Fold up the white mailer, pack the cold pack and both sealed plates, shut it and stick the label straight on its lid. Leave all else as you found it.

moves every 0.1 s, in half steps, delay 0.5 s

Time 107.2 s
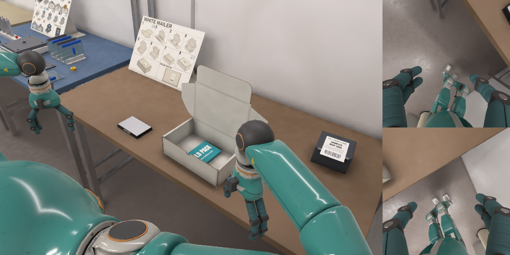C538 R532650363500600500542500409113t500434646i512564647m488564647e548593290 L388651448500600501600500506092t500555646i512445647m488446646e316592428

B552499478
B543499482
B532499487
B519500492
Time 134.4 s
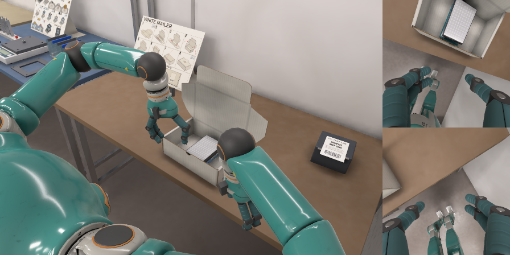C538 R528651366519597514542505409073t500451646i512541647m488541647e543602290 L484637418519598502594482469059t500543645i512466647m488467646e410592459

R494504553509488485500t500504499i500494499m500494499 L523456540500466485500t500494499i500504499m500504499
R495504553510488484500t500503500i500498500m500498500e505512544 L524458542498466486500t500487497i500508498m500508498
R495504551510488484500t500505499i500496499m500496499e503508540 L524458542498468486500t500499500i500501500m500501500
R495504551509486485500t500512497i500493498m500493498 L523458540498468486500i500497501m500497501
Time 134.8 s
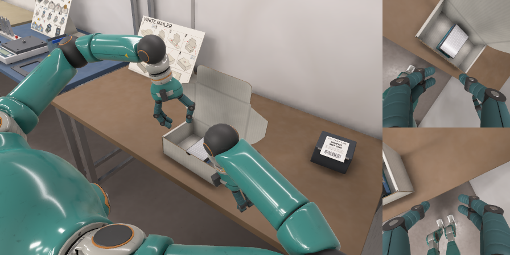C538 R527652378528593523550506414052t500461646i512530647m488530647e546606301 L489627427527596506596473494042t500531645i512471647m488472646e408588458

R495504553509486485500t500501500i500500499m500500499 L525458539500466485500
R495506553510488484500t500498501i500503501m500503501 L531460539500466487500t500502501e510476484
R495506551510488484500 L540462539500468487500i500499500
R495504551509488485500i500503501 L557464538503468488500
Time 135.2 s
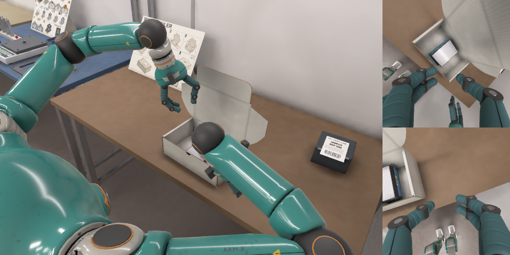C538 R526653390536588532558506419040t500469645i512526647m488526647e547609311 L494618437535593513591463518027t500523644i512478645m488479645e407585457

R495506551509488485500 L574472541506468489500
R495504553510486484500 L580482549507478490500
R496504548509488487500 L571496554505488496500
R496504530505492491500 L542502538
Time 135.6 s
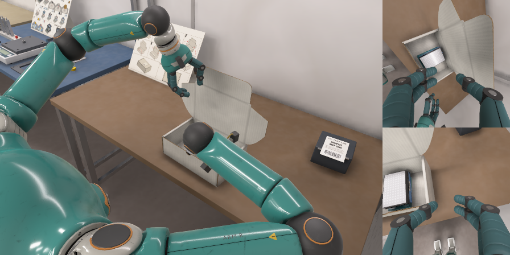C538 R525654401542581542567504425035t500473645i512525646m488525646e547612320 L500609446540589522580454540036t500528645i512474647m488474646e410581454

L515500513
R500498500502500499500
L499500498
R501504502i500499500m500499500 L501504502t500496500i500504500m500504500
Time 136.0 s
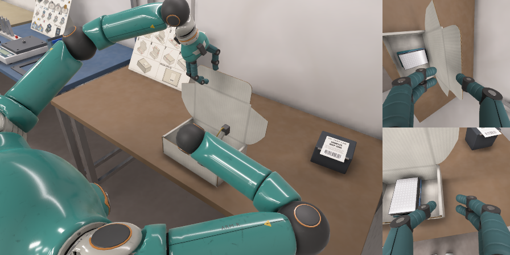C538 R523654413546573551574501432037t500472646i512527647m488526647e546616328 L516604456541585532567448553036t500527645i512474647m488474646e423580446

R509526509t500505499i500496499m500496499 L507514506t500495500i500505500m500505500
R515548518t500503500i500497500m500498500 L511526510t500495500i500505500
R520560520t500506499i500496499m500496499 L510534508i500502500m500502500
R518556520t500499500i500501500m500500501 L506532504t500490497i500507498m500507498
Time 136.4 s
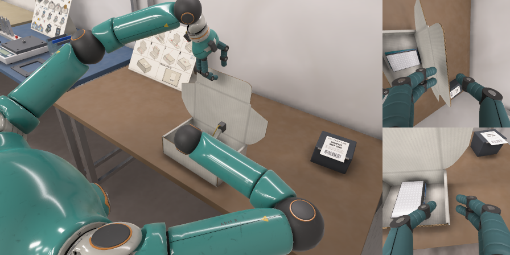C538 R523654415547571553575500434037t500472646i512527647m488526647e545616328 L519604459541585533567447553036t500527645i512474647m488474646e425580445

R510536513t500499500i500501500m500501500 L502520499t500497499i500503499m500502499
Rm500501500 Lt500492497i500507498m500506498
L500500500t500504502i500498501m500498501
Rt500503500i500497500m500496500 Lt500500501i500501501m500501501
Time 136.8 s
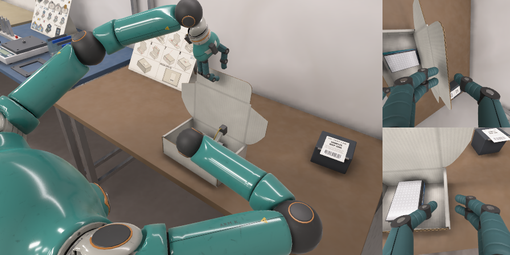C538 R525661418547571553575500434032t500475645i512524646m488524646e545621329 L521608461541585533567447553027t500523645i512478647m488478646e425582445

Rt500504500i500496500m500495500 Lt500500502i500502501m500501501
Ri500496500 Lt500497501m500503501
Rt500504500i500496500m500495500 Lt500496500i500504500m500504500
Rt500504500i500496500m500495500 Lt500495500i500504500m500504500
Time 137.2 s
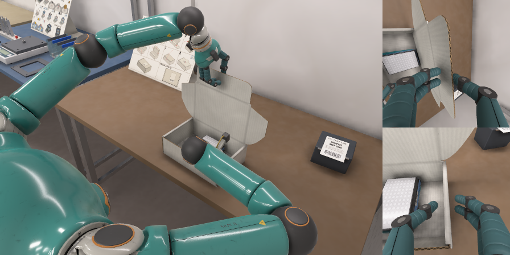C538 R527668420547571553575500434032t500475645i512524646m488524646e545624330 L521611461541585533566447553015t500516643i512483645m488483645e425584446

Rt500504500i500496500m500495500 Lt500495500i500504500m500505500
Rt500504500i500496500m500495500 Lt500496500i500504500
Rt500504500i500496500m500495500 Lt500501500i500499500m500504500
Rt500504500i500496500m500495500 Lm500505500
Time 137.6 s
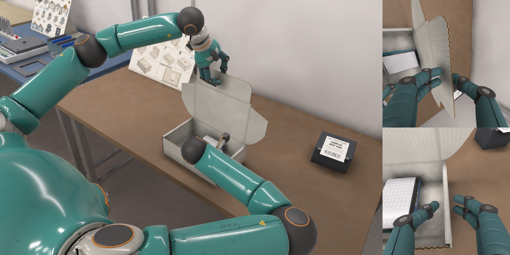C538 R527668420547571553575500434024t500479645i512521646m488519646e545624330 L521611461541585533567447553014t500516645i512485646m488484646e425584446

Rt500504500i500496500m500495500
R500500500t500504501i500496501m500500499 Lm500505500
Rt500504500i500496500m500501499 Lt500496498i500503499m500503499
Rt500499500i500495500 Lt500486494i500511496m500509495
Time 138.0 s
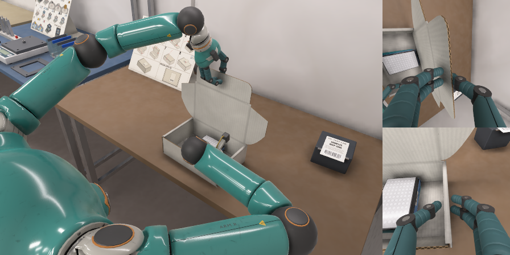C538 R527668420547571553575500434015t500483645i512516646m488514647e545624330 L521611461541585533567447553007t500512646i512487647m488489646e425584446

Rt500505498i500496498m500494499 Lt500477488i500517492m500516491
Rt500515493i500488495m500487496 Lt500476487i500518492m500519490
Rt500524487i500482491m500481492 Li500519491m500520489
Rt500526485i500481490m500481490 L497500497503500497500
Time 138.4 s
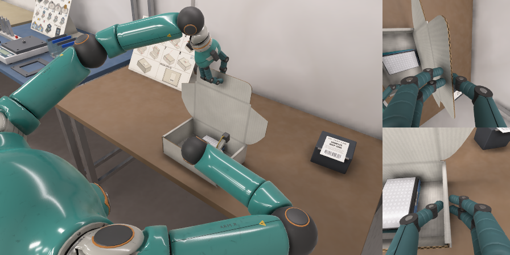C538 R527668420547571553575500434008t500487646i512512647m488512647e545624329 L521611461541585533567447553007t500514646i512486646m488493647e425584446

Rm500480491 L484506485510500489500t500480489
Ri500481491 L472512471515500480500
Rm500481491 L469520470520500476500
L477526478521500473500
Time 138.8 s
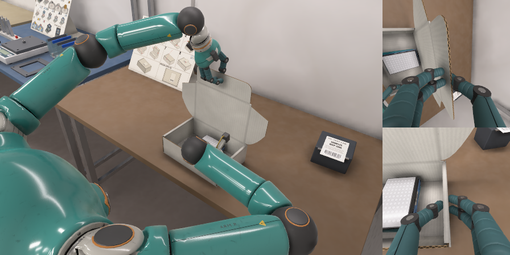C538 R527668420547571553575500434005t500489645i512510647m488510646e545624330 L521611461541585533567448553001t500509644i512489646m488493646e425584446

L485530487521502473500
L492534493521504473500t500478488i500515493m500517491
L497538499522506475500
L502544504520508476500t500477487i500512495m500514493e475530522
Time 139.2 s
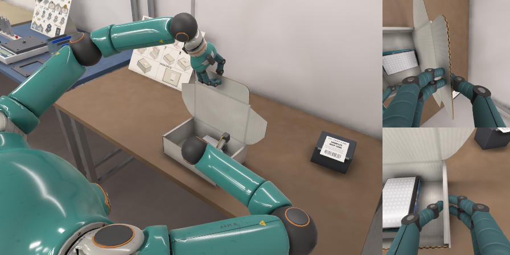C538 R527668420547571553575500434004t500489645i512510646m488510646e545624330 L517612456549578539561437549000t500509644i512490645m488494646e416584453

L503550507519510474500
L504554509519510474500
L508556512517510475500
L508556512514510478500m500516491
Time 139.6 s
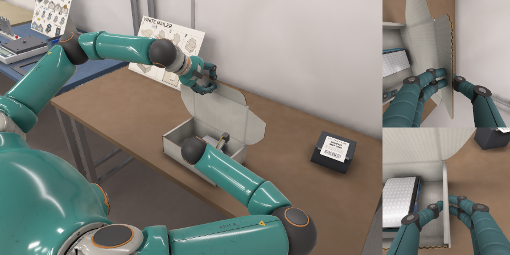C538 R527668420547571553575500434004t500489645i512510646m488510646e545624330 L514615453564558550546419536000t500510644i512493644m488496644e409588458

L504540509508506488500
L502520504t500480489m500519489
L497500499498500505500
L493486494493498510500
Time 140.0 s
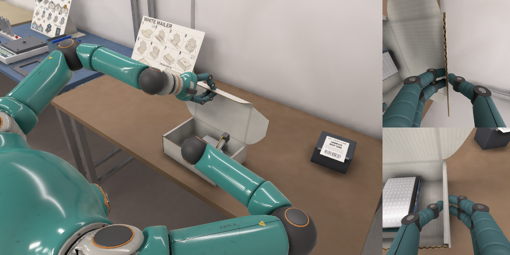C538 R527668420547571553575500434004t500489645i512510646m488510646e545624330 L515623454577537552530407520000t500509643i512494644m488496645e404598463

L492478493492498510500e499462492
L493476494492498512500t500486493i500509496m500515492e500464491
L496476495492496512500t500495498i500503499m500505498e501470493
L496480495491496513500t500501500i500499500m500499500e505474491
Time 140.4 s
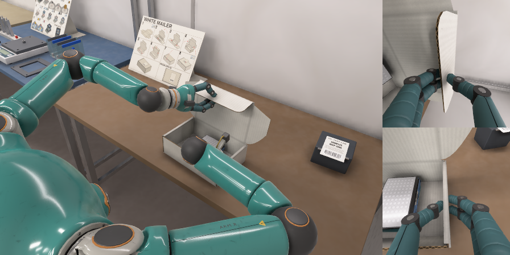C538 R527668420547571553575500434004t500489645i512510646m488510646e545624330 L516628455582527550523404514000t500508643i512493644m488494646e403602464

L496478495491496513500t500502500i500498500m500497501e506470489
Rt500519490i500486493m500485493 L495478494492496512500t500502499i500497500m500496500
Rt500507497i500495498m500495498 L498492495495498509500t500503499i500496500m500495500
Rt500499500i500501500m500501500 Lt500515501i500486501m500484500
